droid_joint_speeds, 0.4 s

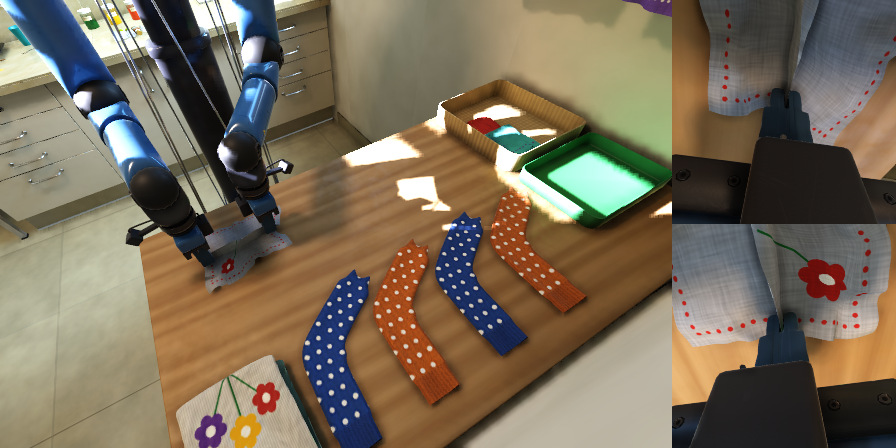R joints -13 7 83 0 -90 -85, 470 -128 18, 0 0 -100, 99 13 0, 2. L joints -27 9 80 0 -89 -56, 450 30 19, 0 0 -100, -99 -13 0, 2. Torso joints 770. Base. Camera 977 17 601, -60 21 -77, 43 90 -8

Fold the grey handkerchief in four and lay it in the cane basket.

[0.07, -0.04, 0.27, 0.00, -0.23, 0.03, 1.00, 0.07, -0.03, 0.27, 0.00, -0.23, -0.17, 1.00, 0.000, 0.000, 0.000, 0.000]
